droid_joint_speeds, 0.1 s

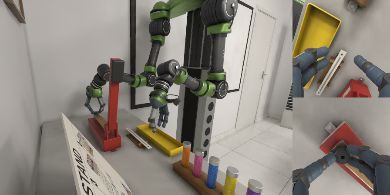R joints -14 12 94 -30 -80 -131, 577 -152 900, -1 0 -100, -80 60 1, 18, tips 0 -17 144, 12 18 146, -12 18 146. L joints -3 -14 127 -17 -77 -156, 422 235 928, -1 0 -100, 92 39 0, 42, tips 0 30 146, 12 -29 147, -12 -29 147. Torso joints 683. Base. Camera 764 662 1176, -53 -81 -23, -84 54 2

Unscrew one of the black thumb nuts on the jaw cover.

[0.07, -0.11, 0.15, 0.38, 0.34, -0.71, 0.98, 0.000, 0.000, 0.000, 0.000, 0.000, 0.000, 0.000, 0.000, 0.000, 0.00, -0.01, 0.01, 0.00, 0.00, 0.00, 0.66, 0.000, 0.000, 0.000, 0.000, 0.000, 0.000, 0.000, 0.000, 0.000, 0.001, 0.000, 0.000, 0.00]
